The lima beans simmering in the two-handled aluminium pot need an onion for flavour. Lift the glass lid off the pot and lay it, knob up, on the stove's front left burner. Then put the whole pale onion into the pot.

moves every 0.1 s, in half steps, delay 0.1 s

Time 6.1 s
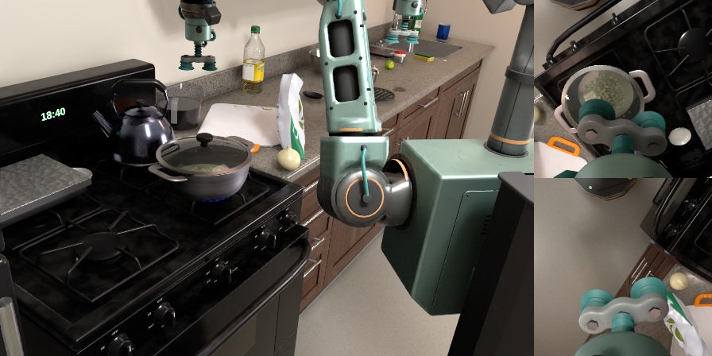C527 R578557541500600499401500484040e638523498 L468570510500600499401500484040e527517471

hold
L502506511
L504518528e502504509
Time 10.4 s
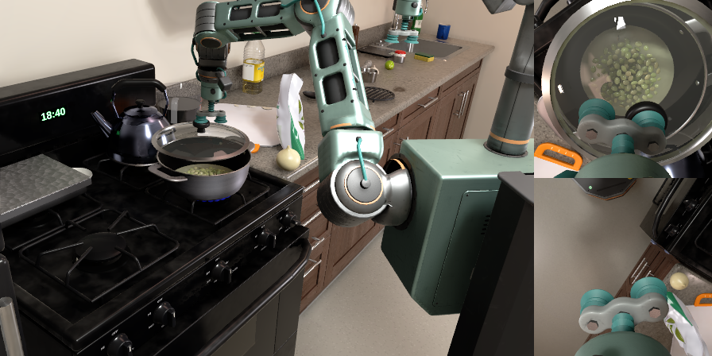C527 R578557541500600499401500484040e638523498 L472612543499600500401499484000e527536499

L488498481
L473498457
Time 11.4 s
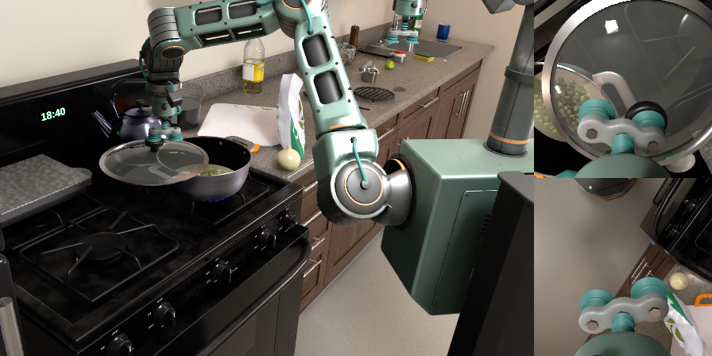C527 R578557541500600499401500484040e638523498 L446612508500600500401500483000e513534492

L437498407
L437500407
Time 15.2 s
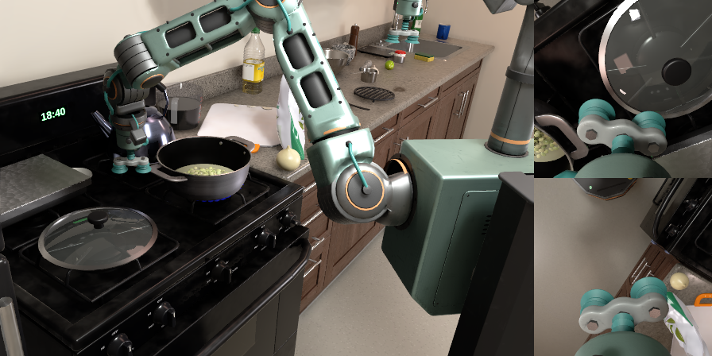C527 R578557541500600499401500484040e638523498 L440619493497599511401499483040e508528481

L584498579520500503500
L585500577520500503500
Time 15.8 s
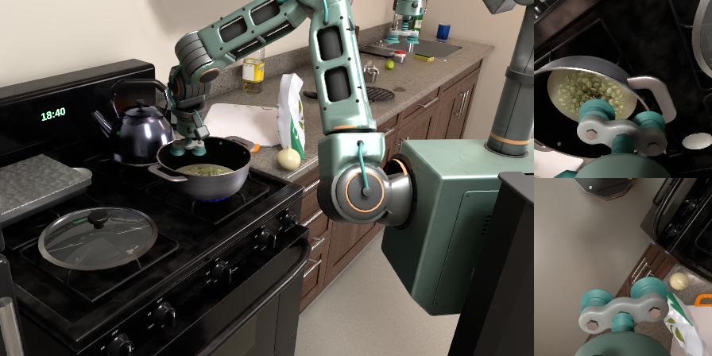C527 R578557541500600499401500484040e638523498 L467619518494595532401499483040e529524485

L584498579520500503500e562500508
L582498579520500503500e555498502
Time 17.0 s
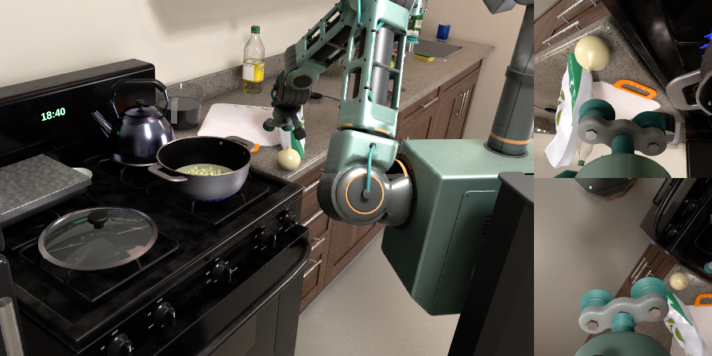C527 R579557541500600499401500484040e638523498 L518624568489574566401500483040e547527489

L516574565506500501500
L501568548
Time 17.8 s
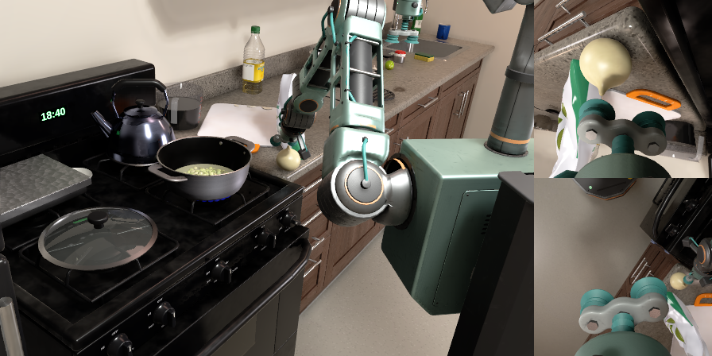C527 R578557541500600499401500484040e638523498 L521640581488571570401500483040e544538502

L500542518
L498558526
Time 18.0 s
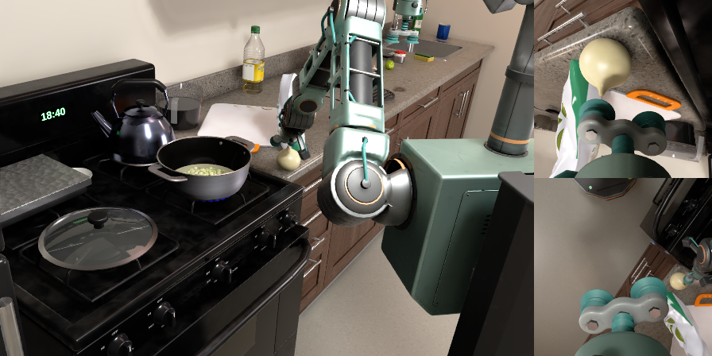C527 R578557541500600499401500484040e638523498 L521642582488571570401500483040e543542505

L496560526
L497548520
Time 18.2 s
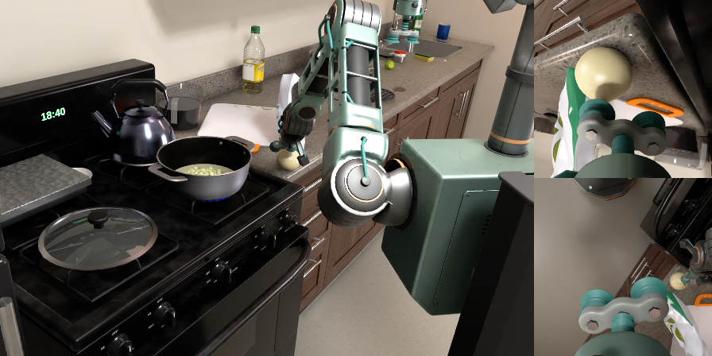C527 R578557541500600499401500484040e638523498 L521649585488571569401500483000e542547509

L497532512
L499520506
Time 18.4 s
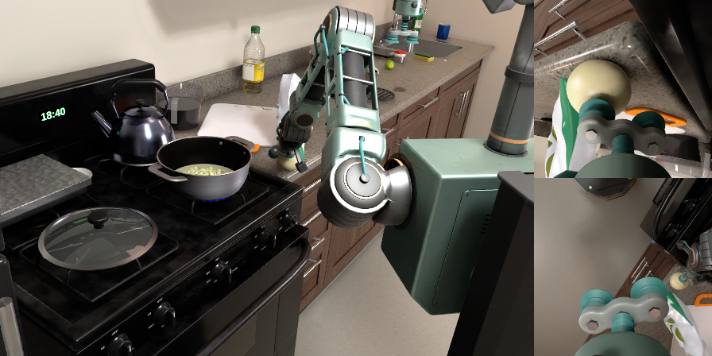C527 R578557541500600499401500484040e638523498 L521653588488571569401500483000e541550511

L499518504
hold
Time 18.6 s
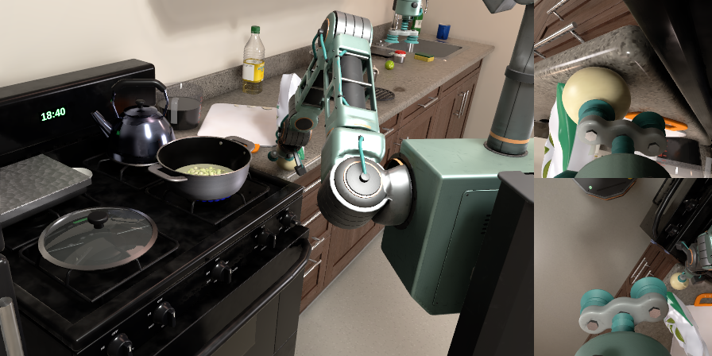C527 R578557541500600499401500484040e638523498 L520655588488571570401500483000e541551512

L500508502
hold
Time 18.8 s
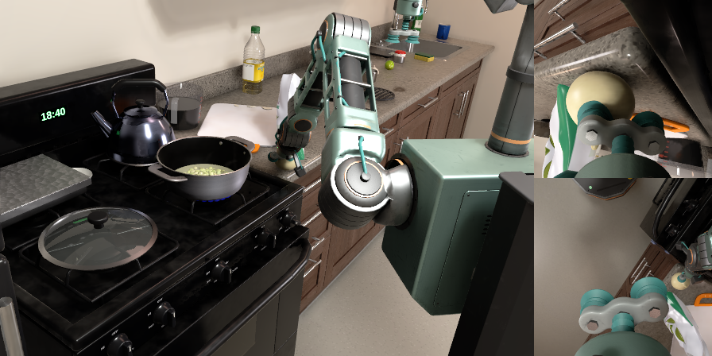C527 R579557541500600499401500484040e638523498 L521655588490570571401501484000e540552512

L500506502497498503500
hold
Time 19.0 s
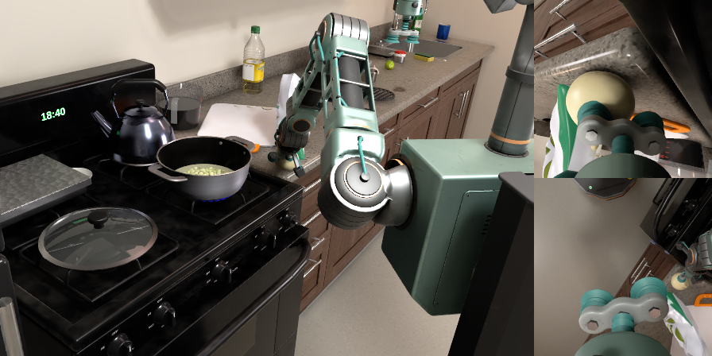C527 R578557541500600499401500484040e638523498 L520655588490570571401502485000e539552512

hold
L500492498
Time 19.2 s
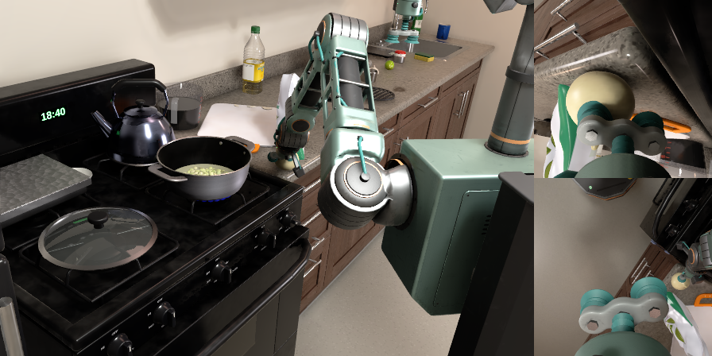C527 R578557541500600499401500484040e638523498 L520655588491570571401502485000e539552512

L501476494
L501458494
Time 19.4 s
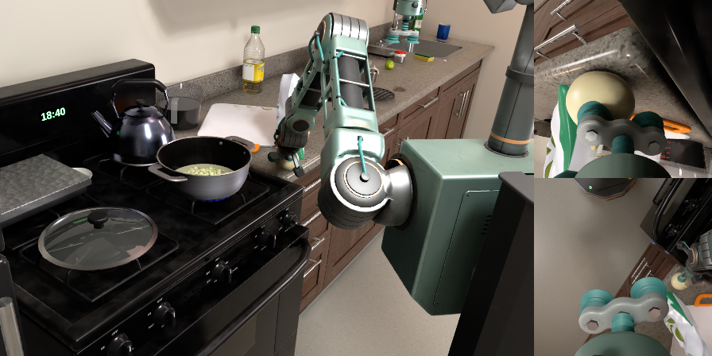C527 R578557541500600499401500484040e638523498 L521655588491571570401501485000e540550511

L502450490
L502452490
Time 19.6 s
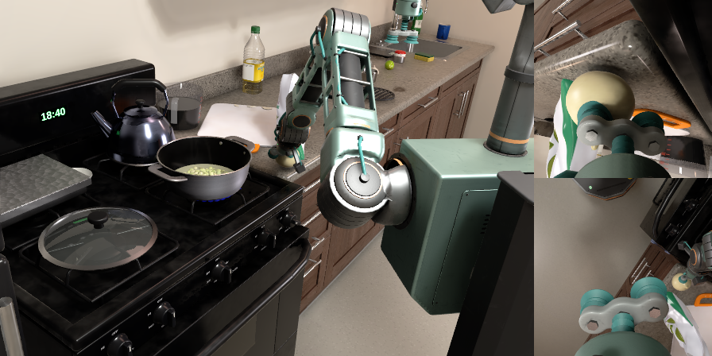C527 R578557541500600499401500484040e638523498 L521650587491571570401501486000e540546509

L502464492
L501484496
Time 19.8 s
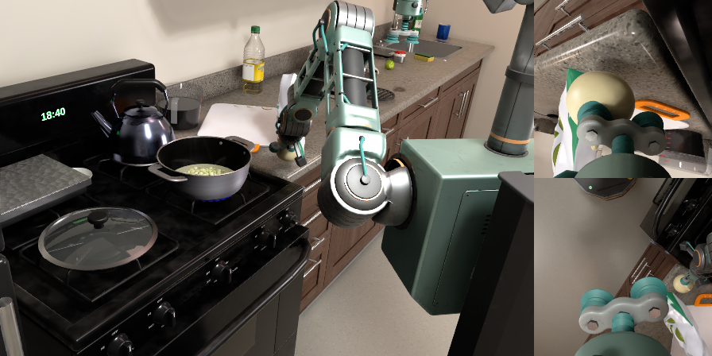C527 R578557541500600499401500484040e638523498 L521645586491571570401501486000e541543507

hold
L500500500499494504500
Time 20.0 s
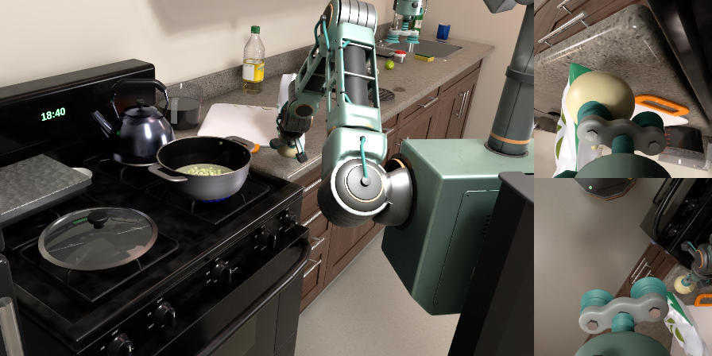C527 R578557541500600499401500484040e638523498 L521644586491571570401501486000e541543506

L500498500499492504500
hold
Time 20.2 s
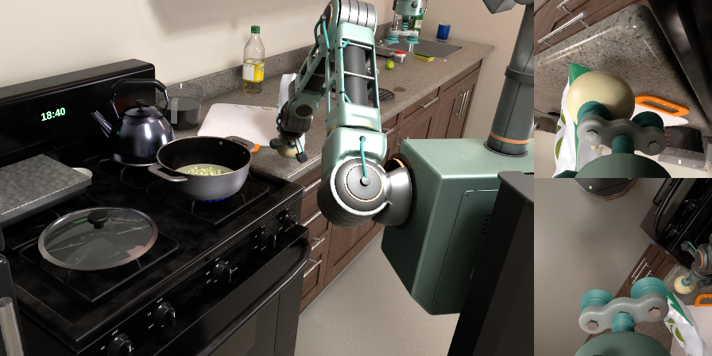C527 R578557541500600499401500484040e638523498 L521644586490571570401501485000e541543506

L500498500499494506500
hold
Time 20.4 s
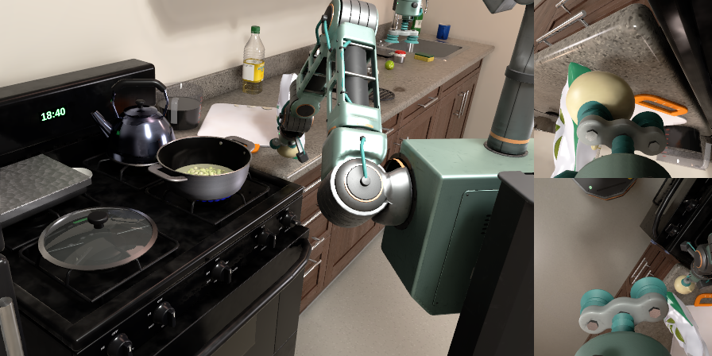C527 R578557541500600499401500484040e638523498 L521644586489571570401501484000e542543506

L498500500
hold
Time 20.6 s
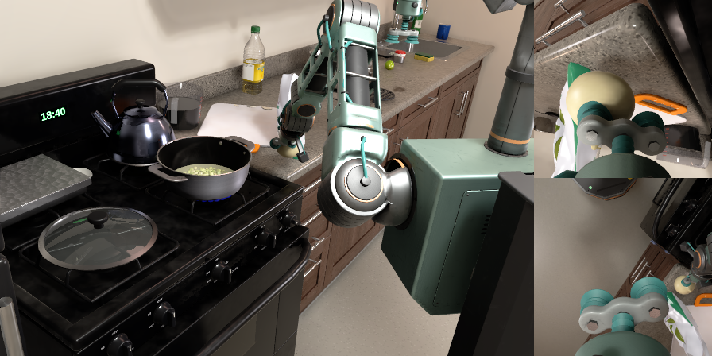C527 R578557541500600499401500484040e638523498 L521644586488571570401500484000e542543506

hold
hold
hold
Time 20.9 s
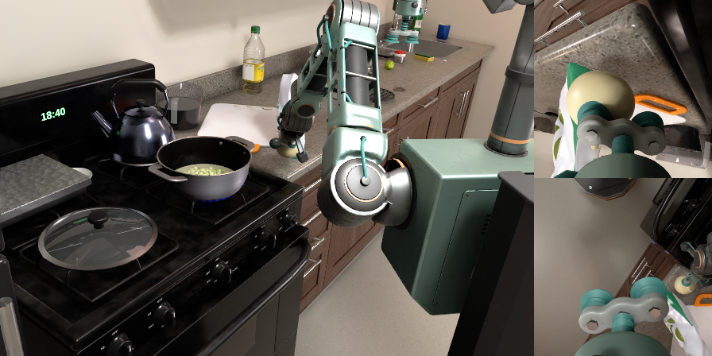C527 R578557541500600499401500484040e638523498 L521644586488571570401500484000e542543506

hold
L491476494497494503500
L483450486495494503500
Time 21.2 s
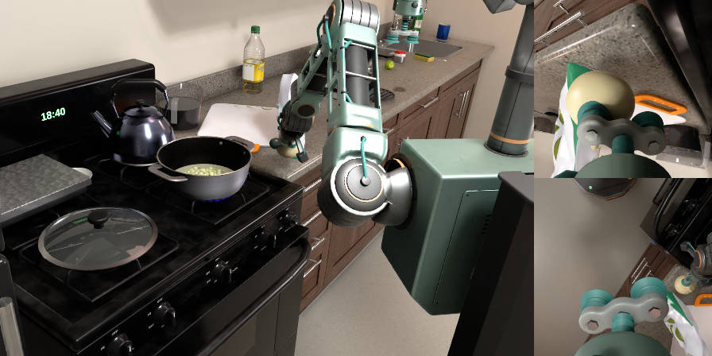C527 R578557541500600499401500484040e638523498 L521644586488571569401500484000e542542505

L476422480496494501500
L469408474494494501500
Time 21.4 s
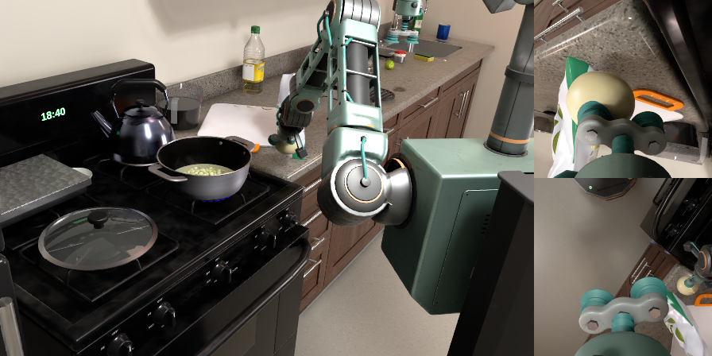C527 R578557541500600499401500484040e638523498 L519637584488572568401500483000e541536501

L460402468489496502500
L451406462487496501500
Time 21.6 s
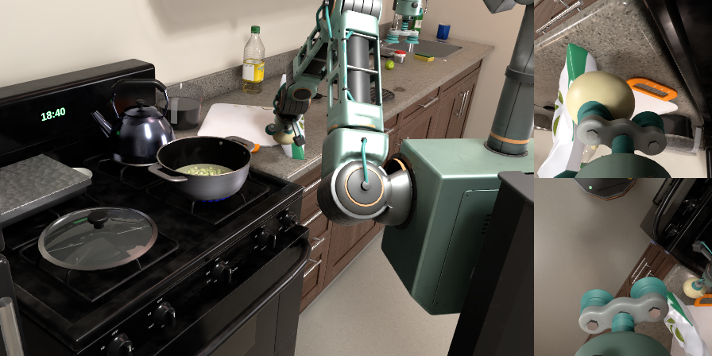C527 R578557541500600499401500484040e638523498 L515627582489574567401500483000e539530494

L437422453484494500500
L425442444480494499500e467468449
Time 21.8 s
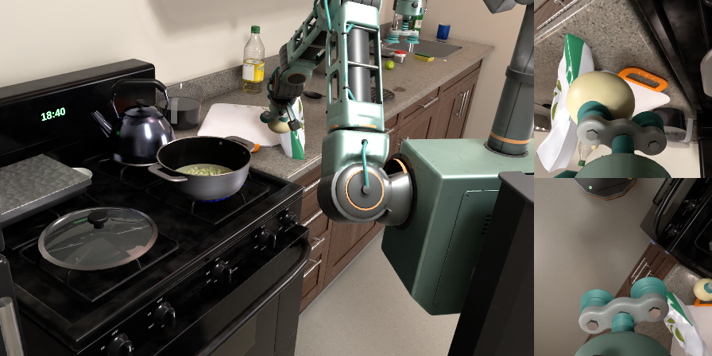C527 R578557541500600499401500484040e638523498 L510617577489577563401500483000e535525487

L416466435478496499500e460480460
L409486432475496500500e459488472
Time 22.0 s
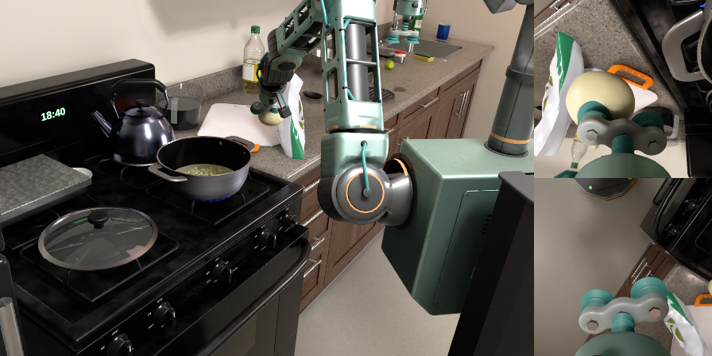C527 R579557541500600499401500484040e638523498 L504613573490580559401500483000e532523484

L408496429475494500500e461496481
L408500429475494500500e462500485
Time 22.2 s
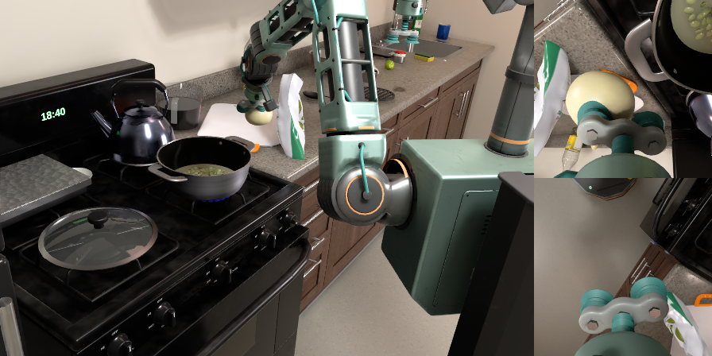C527 R578557541500600499401500484040e638523498 L492611564492586550401500483000e524521479

L409500430473496500500e463504489
L411504430473496500500e464508496
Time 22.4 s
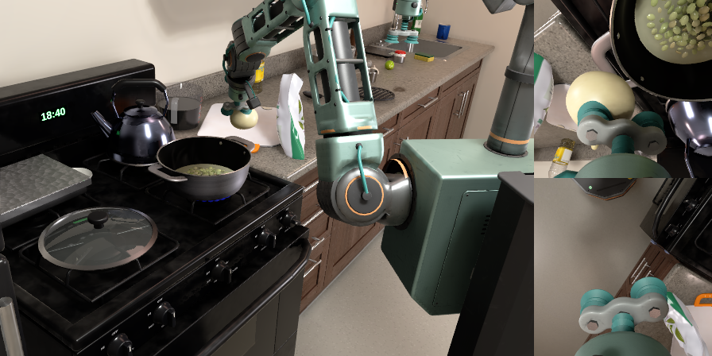C527 R578557541500600499401500484040e638523498 L482611556493590543401501483000e519521476

L413518433475496500500e466514504
L418538438477496503500e465520517
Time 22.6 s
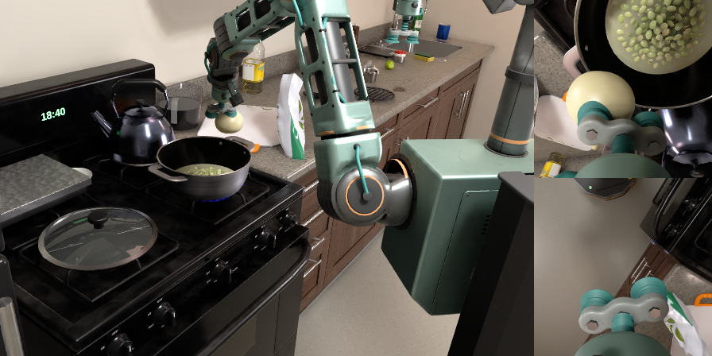C527 R578557541500600499401500484040e638523498 L473611549495594535401501483000e514523476

L442568456483496504500e470528532
L469590476491496504500e475536546
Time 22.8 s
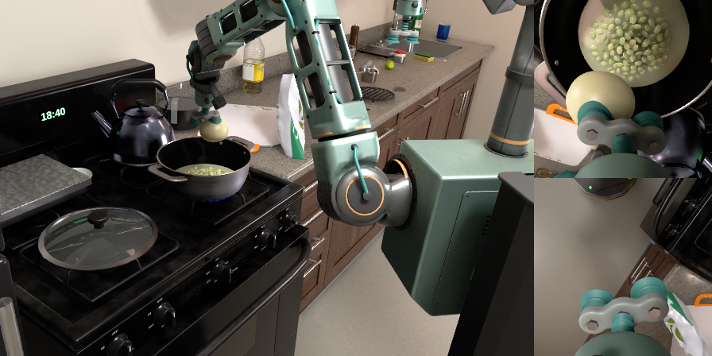C527 R578557541500600499401500484040e638523498 L465616543496596528402501483000e510525478

L490590491e483536545
L499574498e489532539
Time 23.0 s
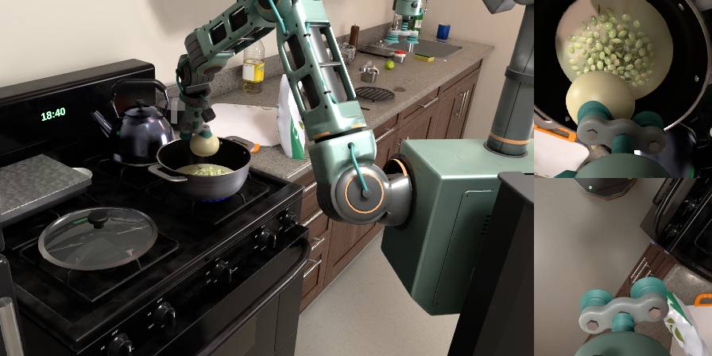C527 R578557541500600499401500484040e638523498 L462627541497597526402501482000e507529482

L502550499499498506500e497524530
L500534498e501516523
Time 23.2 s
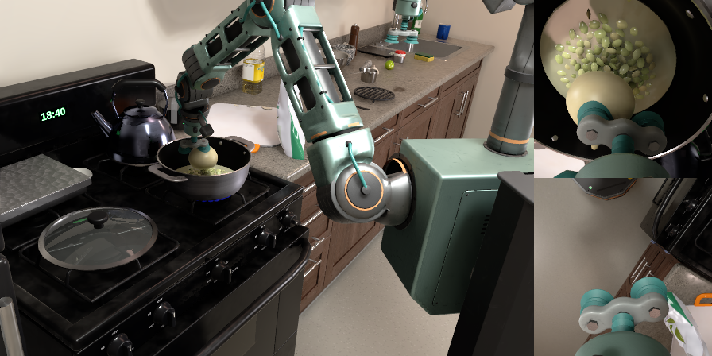C527 R578557541500600499401500484040e638523498 L462634541496597526402501482000e505532485

L500526498499498506500e501514521
L500524500e502514519
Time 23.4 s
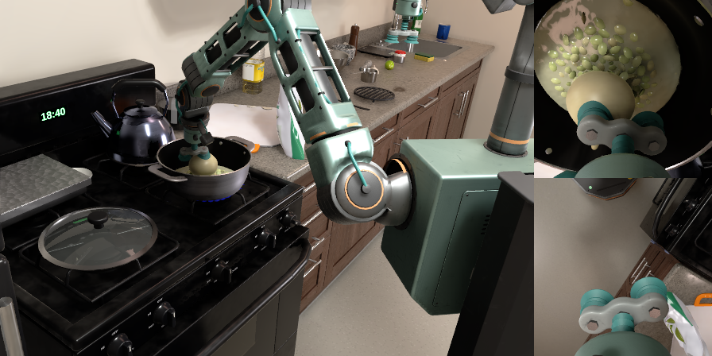C527 R578557541500600499401500484040e638523498 L462637541496597526402501482000e504533486

L500516500e505510513
Le508506510
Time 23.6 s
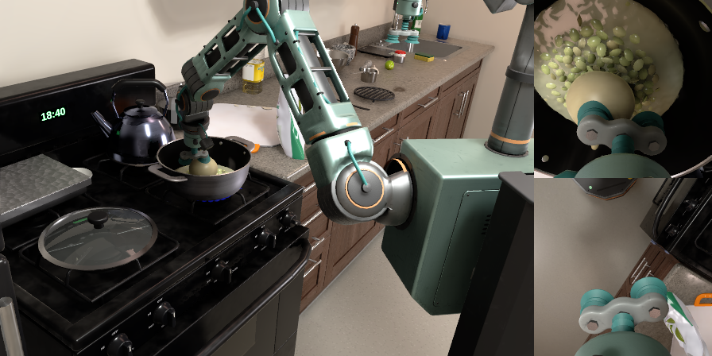C527 R579557541500600499401500484040e638523498 L463639541497596526402501482000e503534487

hold
hold
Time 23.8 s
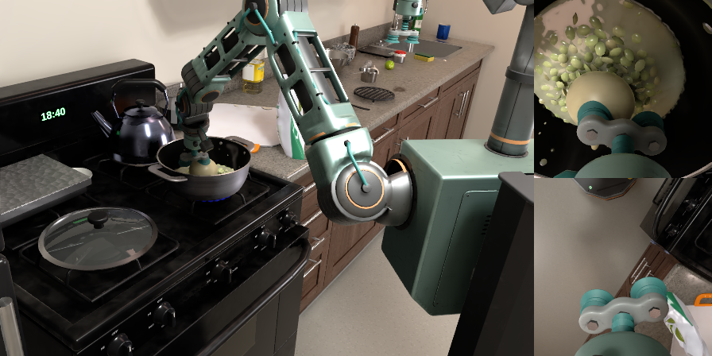C527 R578557541500600499401500484040e638523498 L462640541497597526402501482000e503534487

L500500500499502504530
hold
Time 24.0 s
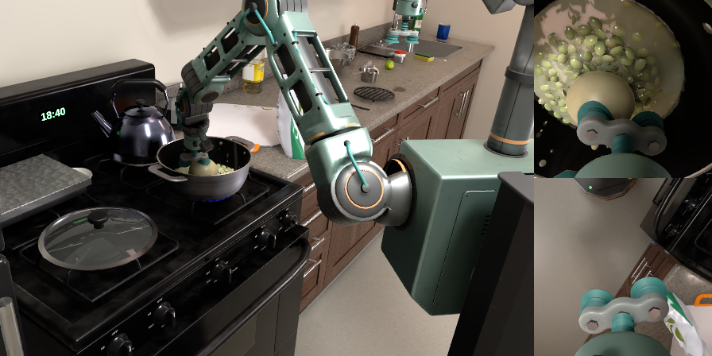C527 R578557541500600499401500484040e638523498 L462640541497597526402501483000e503535487

hold
hold
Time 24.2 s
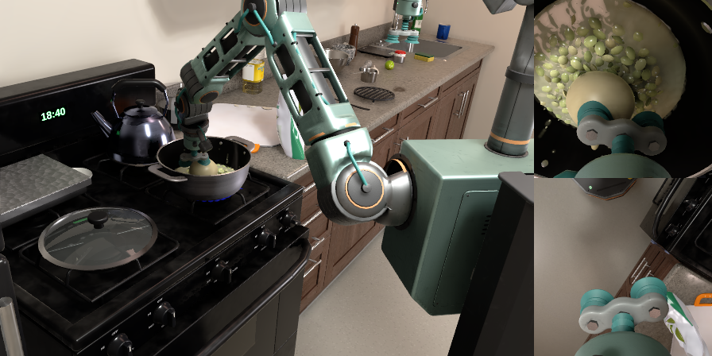C527 R578557541500600499401500484040e638523498 L462640541498597526401502484040e503535487

hold
L502484500
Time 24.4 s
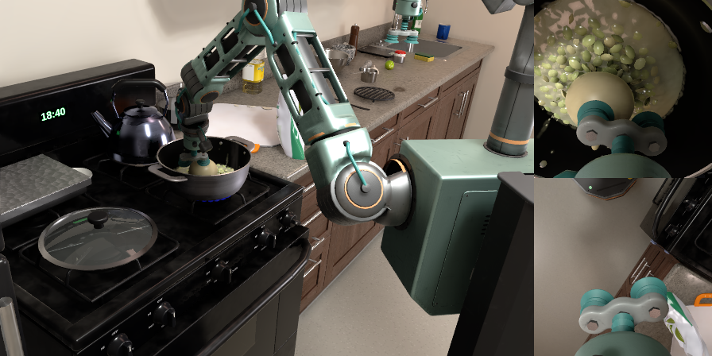C527 R578557541500600499401500484040e638523498 L462640541496597526401500483040e504534487

L502464500
L500438498500500500500
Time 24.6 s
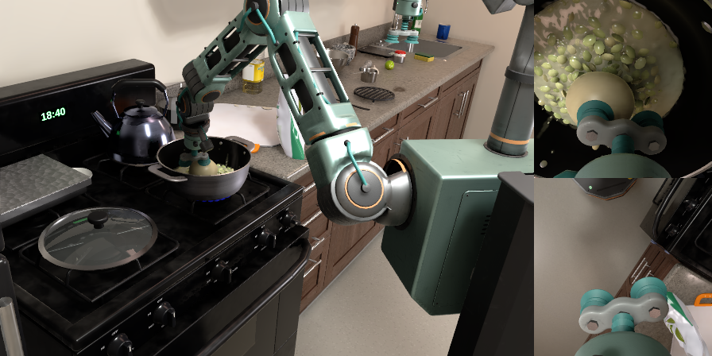C527 R578557541500600499401500484040e638523498 L463638541495597525401500483040e505533486

L503418497
L511406488
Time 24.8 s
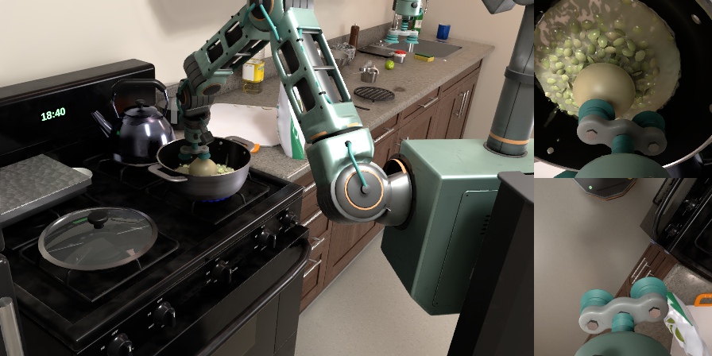C527 R578557541500600499401500484040e638523498 L462631541495597525401500483040e508529482

L520406476
L527414463e547454449
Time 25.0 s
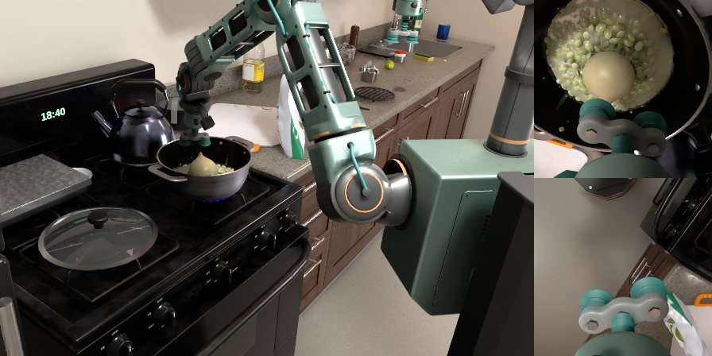C527 R578557541500600499401500484040e638523498 L464621540495597526401500483040e512524477

L533426456
L534446459
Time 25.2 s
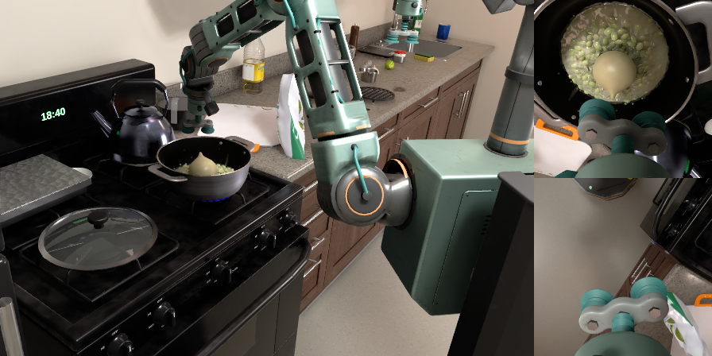C527 R578557541500600499401500484040e638523498 L467612535495597526401499483040e517519471

L526464467
L515478481
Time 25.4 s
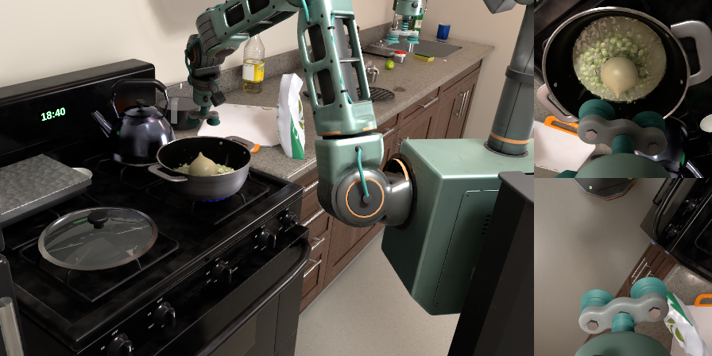C527 R579557541500600499401500484040e638523498 L470607531495597526401499483040e521516467

hold
hold
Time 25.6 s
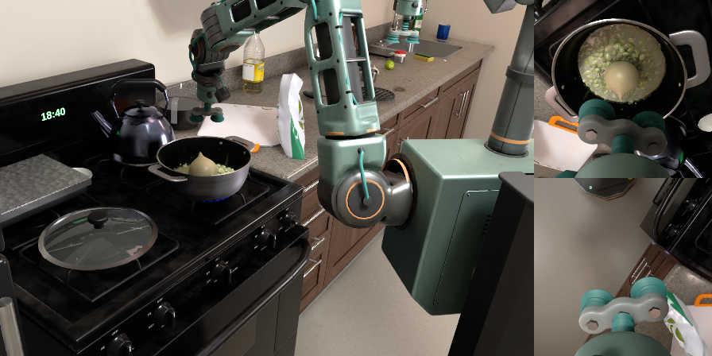C527 R579557541500600499401500484040e638523498 L471605529495597526401499483040e522516466

L500502500
hold
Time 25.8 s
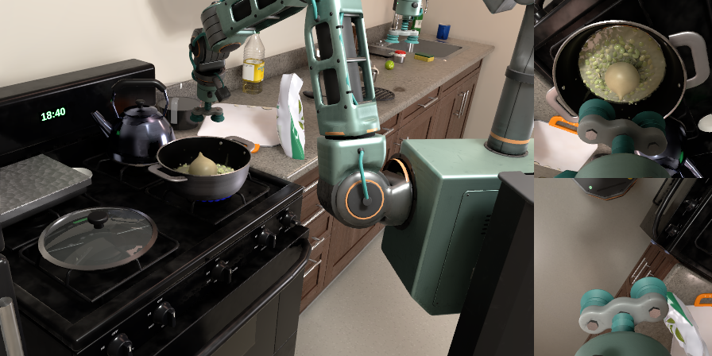C527 R578557541500600499401500484040e638523498 L471605529495597525401499483040e522516466

hold
hold
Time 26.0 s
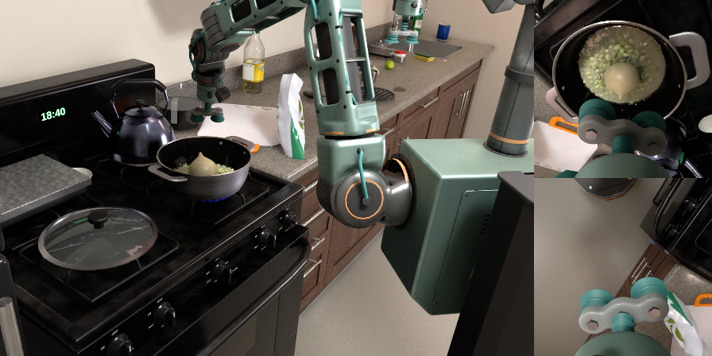C527 R578557541500600499401500484040e638523498 L471605529495597525401500483040e522516466

hold
hold
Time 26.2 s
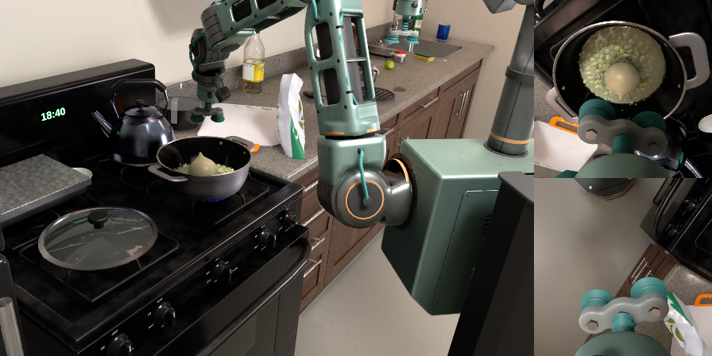C527 R578557541500600499401500484040e638523498 L471605529495597525401499483040e522516466

hold
hold
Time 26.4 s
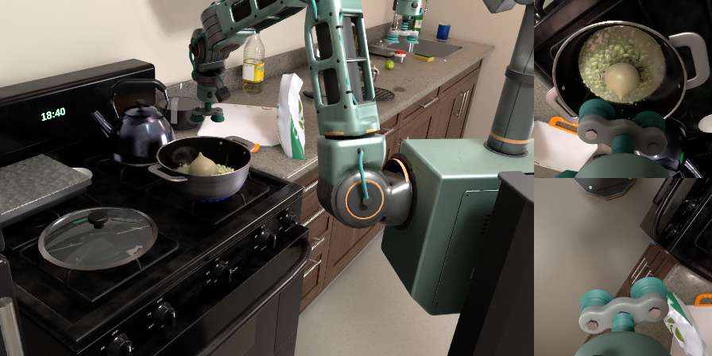C527 R578557541500600499401500484040e638523498 L471605529495597525401500483040e522516466

hold
hold
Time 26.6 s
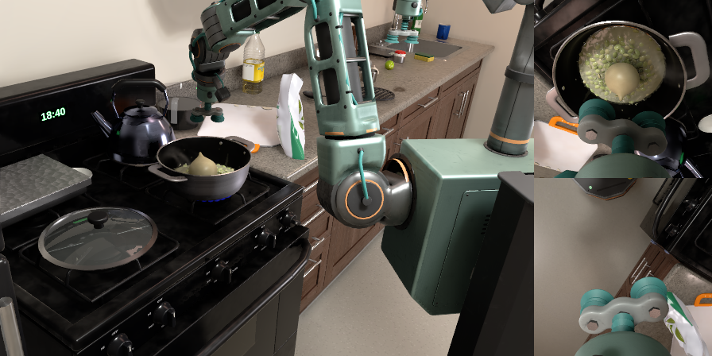C527 R578557541500600499401500484040e638523498 L471605529495597525401500483040e522516466

hold
hold
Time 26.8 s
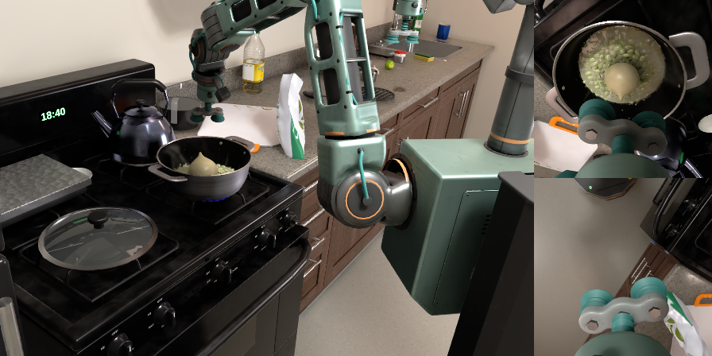C527 R578557541500600499401500484040e638523498 L471605529495597525401499483040e522516466

hold
hold
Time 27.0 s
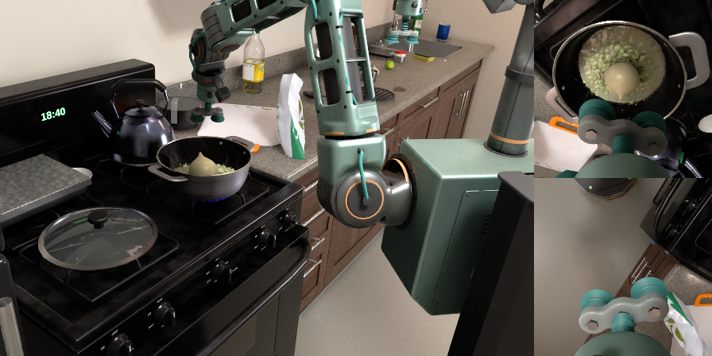C527 R578557541500600499401500484040e638523498 L471605529495597525401500483040e522516466

hold
hold
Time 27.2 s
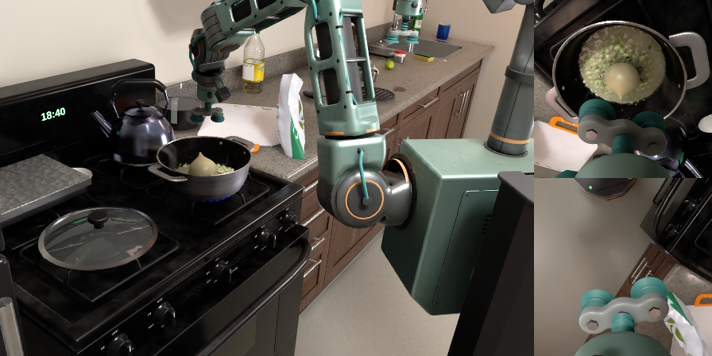C527 R578557541500600499401500484040e638523498 L471605529495597525401500483040e522516466

hold
hold
